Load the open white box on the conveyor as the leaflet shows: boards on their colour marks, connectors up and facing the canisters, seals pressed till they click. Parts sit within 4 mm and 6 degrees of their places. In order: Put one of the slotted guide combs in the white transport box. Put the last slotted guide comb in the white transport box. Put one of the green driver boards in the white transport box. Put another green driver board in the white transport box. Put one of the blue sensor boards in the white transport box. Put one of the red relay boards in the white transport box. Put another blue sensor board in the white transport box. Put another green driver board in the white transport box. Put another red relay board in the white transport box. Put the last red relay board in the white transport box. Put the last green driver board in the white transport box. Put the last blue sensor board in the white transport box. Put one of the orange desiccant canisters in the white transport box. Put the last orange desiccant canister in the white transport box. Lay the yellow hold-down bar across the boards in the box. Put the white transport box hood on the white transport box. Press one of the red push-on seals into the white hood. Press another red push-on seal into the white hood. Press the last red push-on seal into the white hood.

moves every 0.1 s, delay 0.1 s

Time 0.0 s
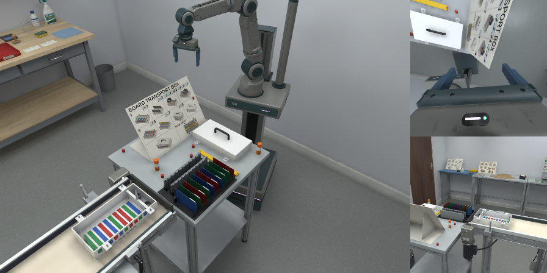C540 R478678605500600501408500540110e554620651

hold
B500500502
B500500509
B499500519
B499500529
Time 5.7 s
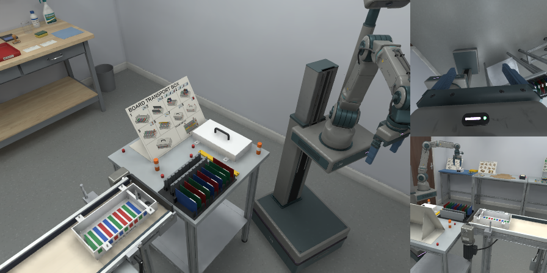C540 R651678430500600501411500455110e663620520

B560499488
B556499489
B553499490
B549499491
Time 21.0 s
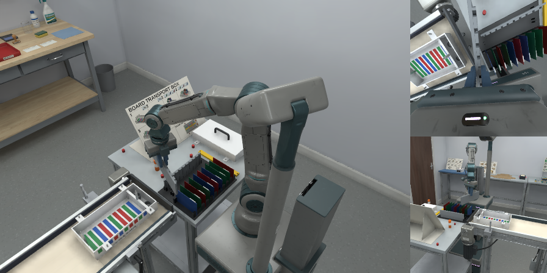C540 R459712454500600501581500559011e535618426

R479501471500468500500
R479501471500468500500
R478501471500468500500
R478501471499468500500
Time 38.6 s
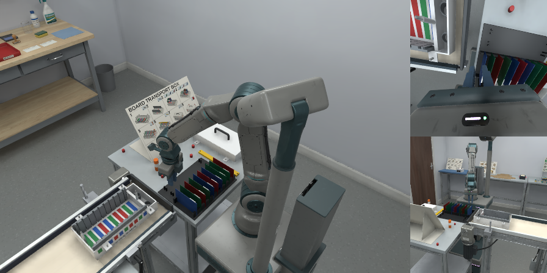C540 R474735455499600500552500585016e536618427

R525519509500513499500
R512517504500507499500
R504513501
R501507501
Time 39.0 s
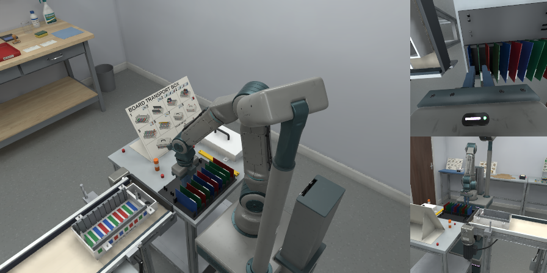C540 R483742458500600500566500575016e536619428

hold
hold
hold
hold
hold
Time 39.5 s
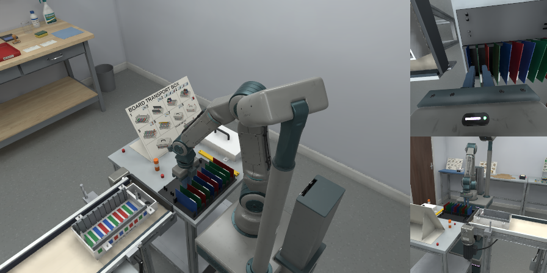C540 R483743458501600500566500575016e534619429

hold
R499509499
R499518499
R499520499
R500517500
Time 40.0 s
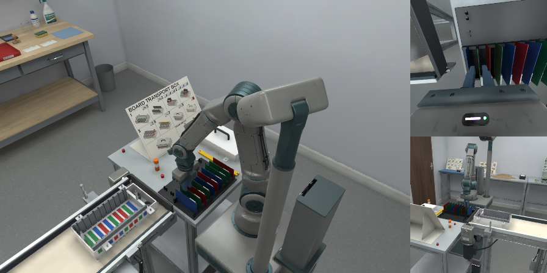C540 R483749457501600500566500575016e530620430

R500515500
R500513500
R501508500
hold
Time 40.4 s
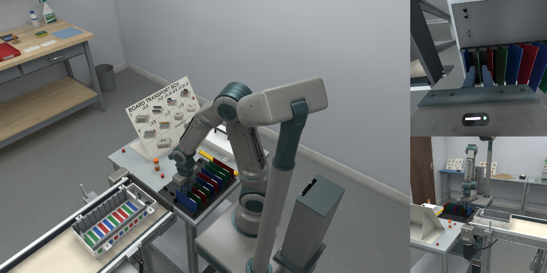C540 R483755457501600500566500575016e523621432

hold
R500500500500500500484
hold
hold
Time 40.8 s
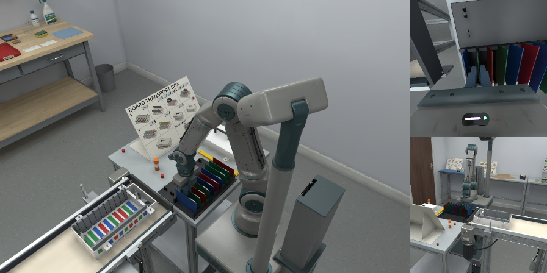C540 R483755457501600500566500575001e523622432

hold
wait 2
R500488500
R500476500
R500474500
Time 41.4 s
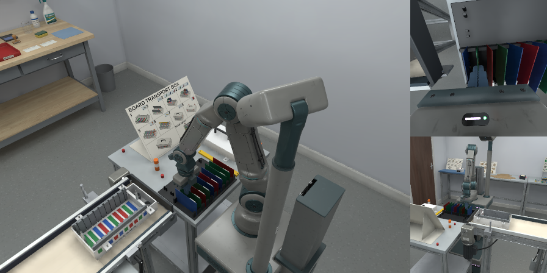C540 R483751457501600500566500575001e528620430

R500476500
R498473499
R496466497
R488456492
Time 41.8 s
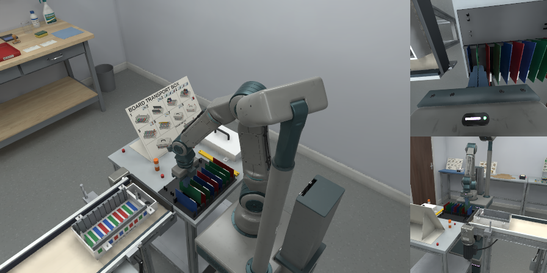C540 R483741457500600500566500575001e536619428

R478449486
R466453479
R456464472
R447477468
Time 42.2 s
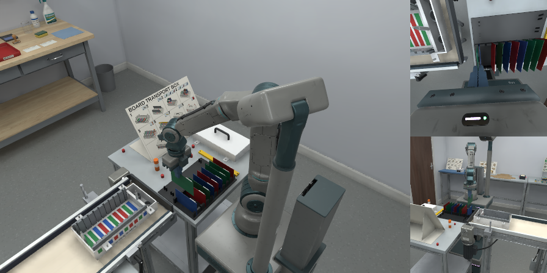C540 R474721452500600500566499575001e545618425

R444487466
R443493465
R443496464
R443497464e453513491
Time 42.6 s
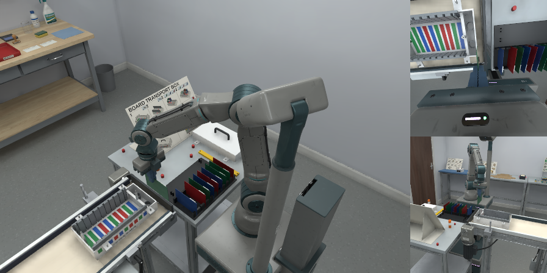C540 R446714436501600501566499575001e524621425

R444497465
R444497465
R444497466
R446498467
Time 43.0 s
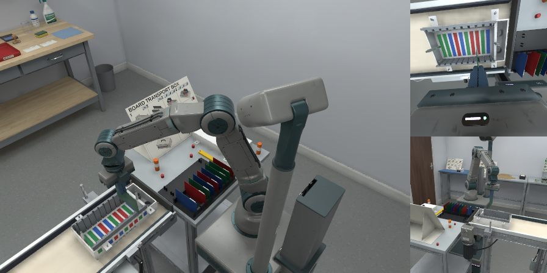C540 R425712422501600501566499575001e508626421

R448500468
R452503471
R457507474
R468512481
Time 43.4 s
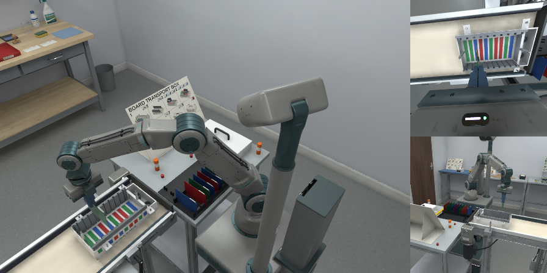C540 R402712408501600501566499575001e488639415

R480516488
R491516495
R498514499
R501508500
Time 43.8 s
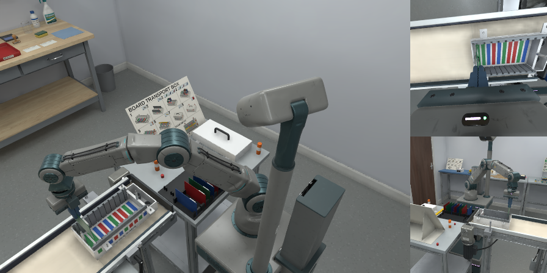C540 R392719402501600501566499575001e478649412

R501503501
hold
hold
hold
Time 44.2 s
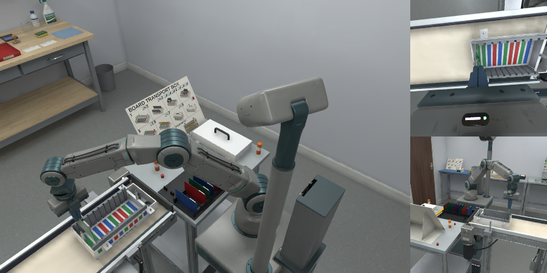C540 R392721403500600501566499575001e478649412

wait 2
R500503500
R500506500
R500507500
R500506500
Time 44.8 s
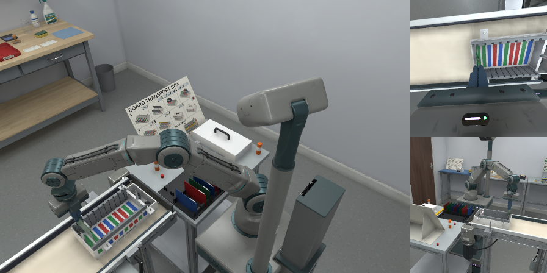C540 R392723403500600501566499575001e478649412

R500507500
R500506500
R500504500
hold
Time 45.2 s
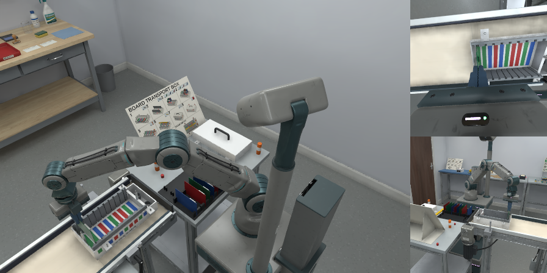C540 R392725402500600501566499575001e478650412

hold
hold
R500507500
R500515500
R500521500
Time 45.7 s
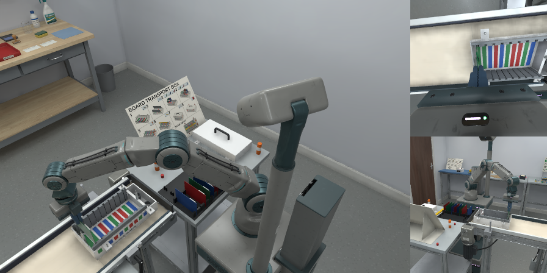C540 R392727402500600501566499575001e477650412

R500523500
R500523500
R500521500
R500516500
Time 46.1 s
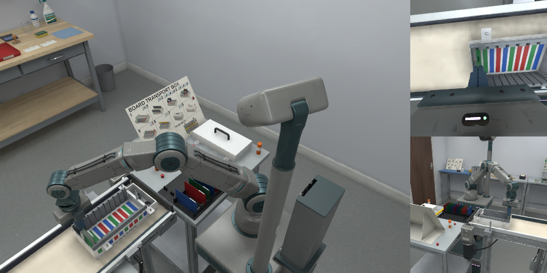C540 R392738402501600501566499575001e475653412

R500511500
R501506500
R500502500500500500511
hold
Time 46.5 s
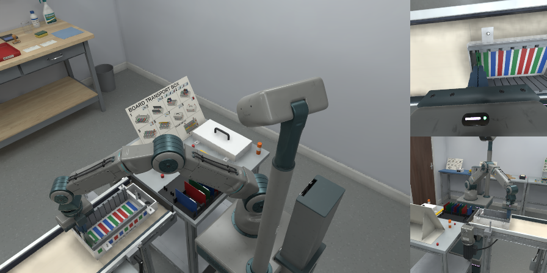C540 R392742402500600500566499575001e474654412

hold
hold
hold
hold
R501490500
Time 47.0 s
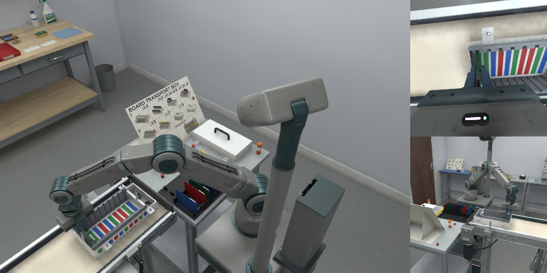C540 R392742402500600501566499575012e474654412

R501481501
R504478504
R508480509
R520481521
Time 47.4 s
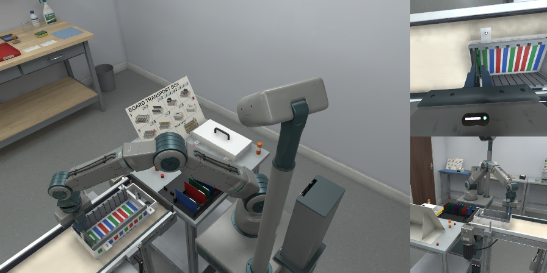C540 R392736403500600501566499575012e476651412

R533481534
R541483543500501500500
R545487547
R546491548
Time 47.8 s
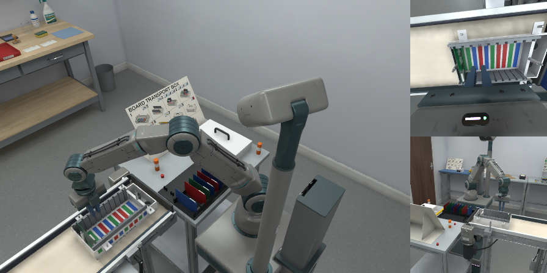C540 R407727419500600500567500575012e492636421

R547492549500500500503
R547492549
R547492549
R547493548500501499500
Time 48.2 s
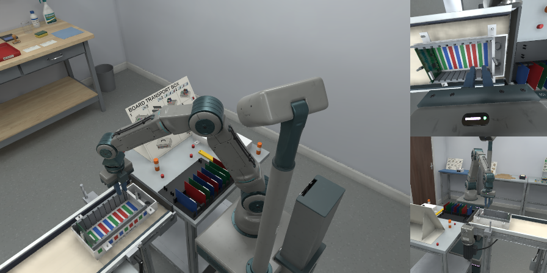C540 R426724437499600500567500575015e505628426

R546493549
R546493549
R546492549
R547493549
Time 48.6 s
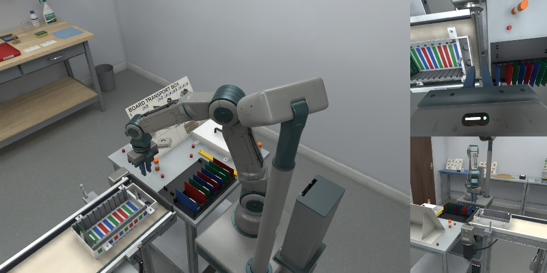C540 R446721458500600500567500574015e520622430

R547494548
R545495547500501500500
R541497543
R531501533
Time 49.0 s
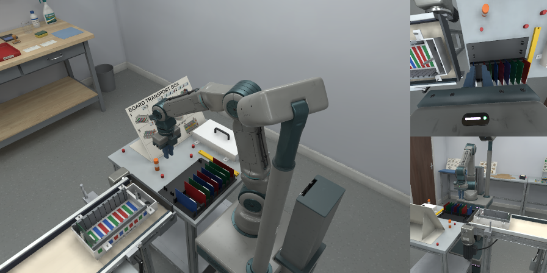C540 R467718479500600499568501574015e531620432

R520504521
R509503510
R503501503
hold
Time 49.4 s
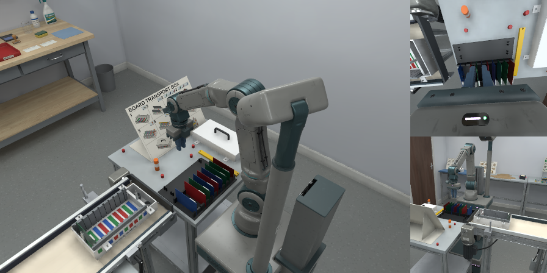C540 R477719489500600499568501573015e533620434

hold
B499500499
B495500490
B486500473
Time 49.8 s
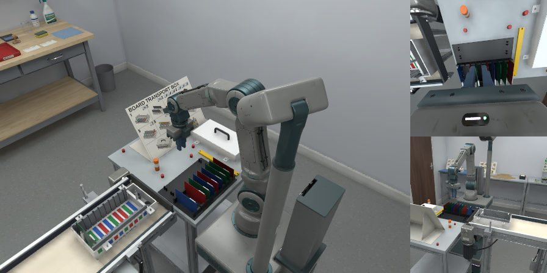C540 R478719489500600500568500573015e533620434

R501500500 B477501455
R502499500 B470502442
R502499500501501500500 B467502438
R501500500 B469502442
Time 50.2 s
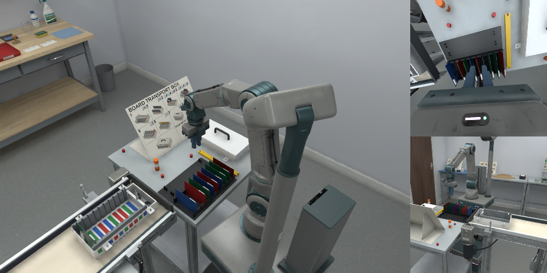C540 R496719493500600500578500563015e541620431

R500500500500500500500 B474501452
B481501466
R498501500 B491500485
B496500505
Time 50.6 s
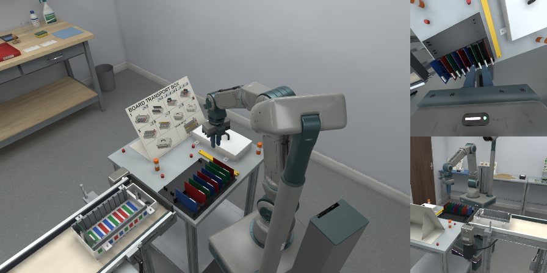C540 R515719492500600500586500551015e553620424

B494500526
R499499499 B489500544
B485499557
R499500499500499500500 B483499562
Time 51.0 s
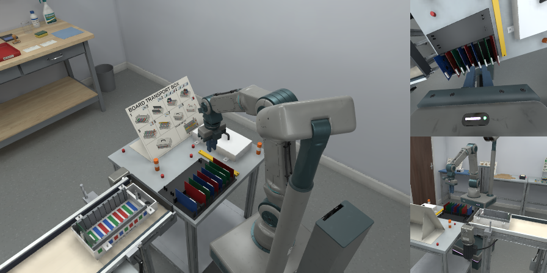C540 R506719482500600500579500561015e552620418

B484499561
B486499553
B489500539
B494500519
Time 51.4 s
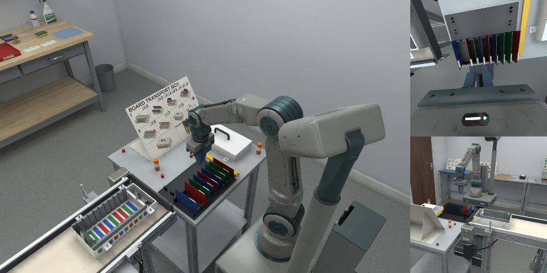C540 R497719466500600500569500573015e552620411

R501500501 B504500505
R501500502 B519500500
B534500501
B545500503
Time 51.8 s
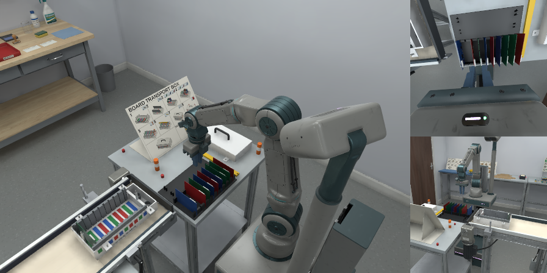C540 R493719467500600500567500574015e550620411

B548500505
B542500505
B529500504
B513500502
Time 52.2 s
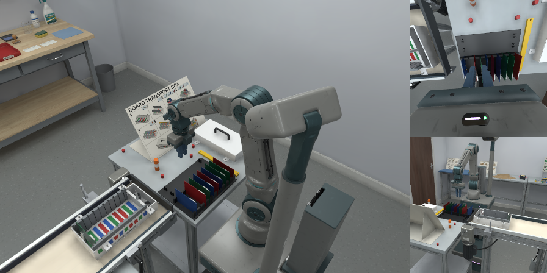C540 R477719479500600500566500575015e536620424

hold
hold
R500500500
hold
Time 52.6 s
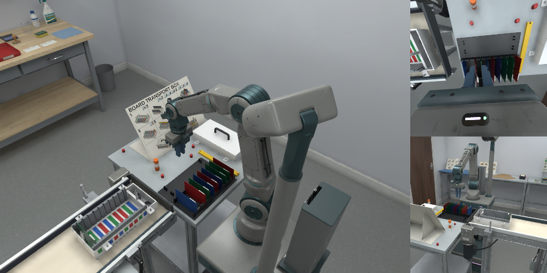C540 R476719480500600500566500575015e533620426

hold
hold
R507506495
R515513489
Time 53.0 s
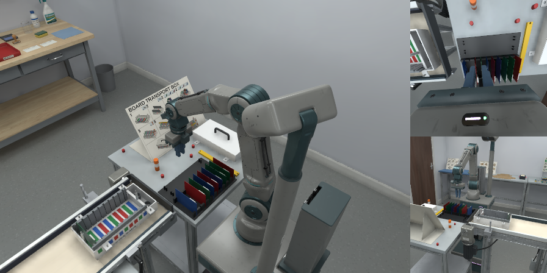C540 R476719480500600500566500575015e533620426

R524520483
R529526479
R530530478
R528531480
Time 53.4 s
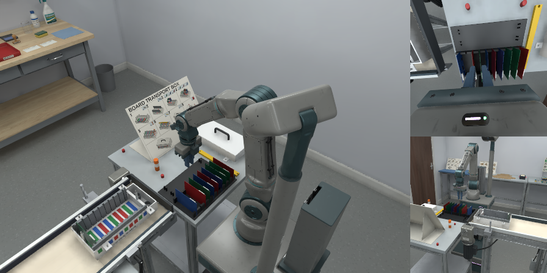C540 R487729472500600500566500575015e539619423

R522529485
R515526490
R507521495
R502514498
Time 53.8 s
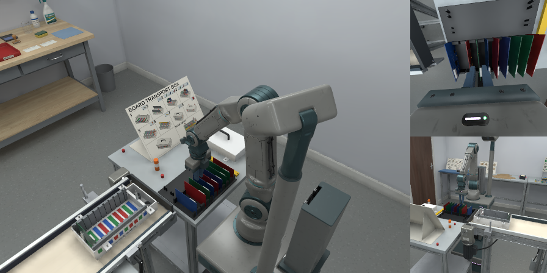C540 R496741465500600500566500575015e540618423

R500507500
hold
hold
hold
hold
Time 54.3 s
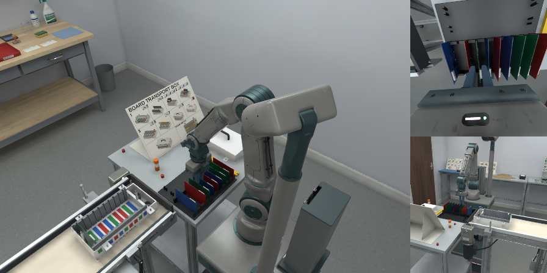C540 R496744465500600500566500575015e537619424

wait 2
R500508499
R500517498
R499519499
R499516500
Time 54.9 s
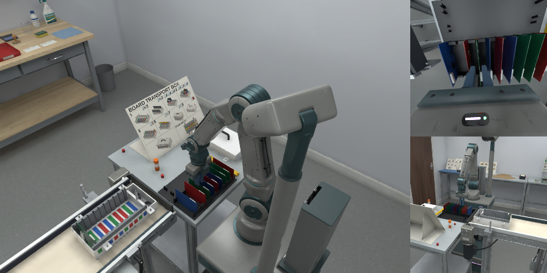C540 R496749465500600500566500575015e534620426

R500514500
R501513500
R500508500
hold
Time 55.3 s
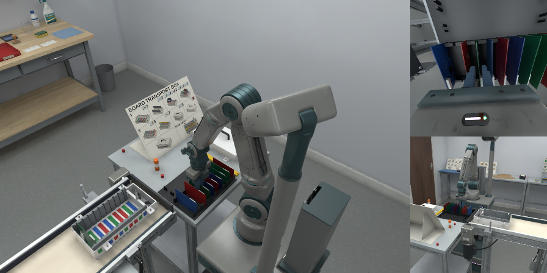C540 R496755465500600500566500575015e528621430

hold
R500499500500500500485
hold
hold
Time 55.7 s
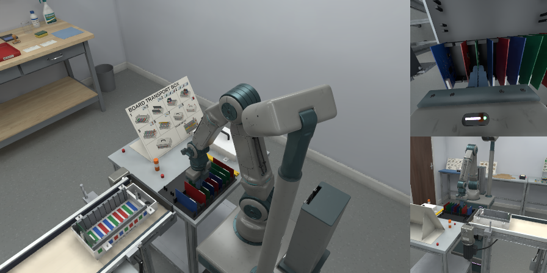C540 R496755465500600500566500575001e527621430

hold
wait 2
R500489500
R500478500
R501475499
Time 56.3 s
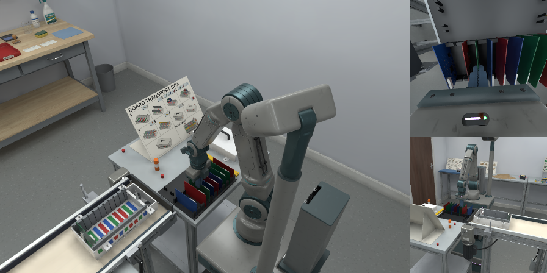C540 R495752465500600500566500575001e529621429

R501476499
R499474500
R497469498
R490459493
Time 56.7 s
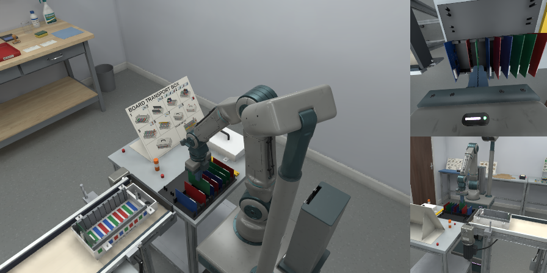C540 R495740465500600500566500575001e539619423

R481451488
R470453480
R460462474
R452474469
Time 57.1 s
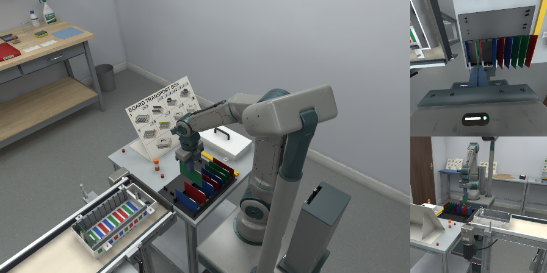C540 R485720458500600500566500575001e549618417

R448484466
R446491465
R446495465
R446497465
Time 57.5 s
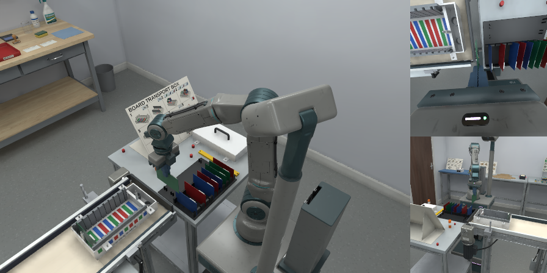C540 R459714442501600500566499575001e536619419

R446497465
R446497465
R446497465
R446497465
